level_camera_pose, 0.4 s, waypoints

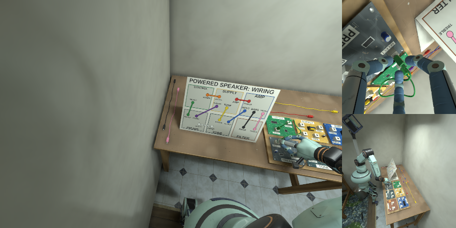R 559 680 267, -18 77 62, -21 -64 74, 26, tips 0 -21 147, 19 11 146, -18 11 146. Base. Camera 754, 0 84 54, 100 0 0
R640670317482577562479436574026t500500500i500500500m500500500 B500500500

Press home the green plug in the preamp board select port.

R639672318482576562479436574026t500499500i501501500m499501500
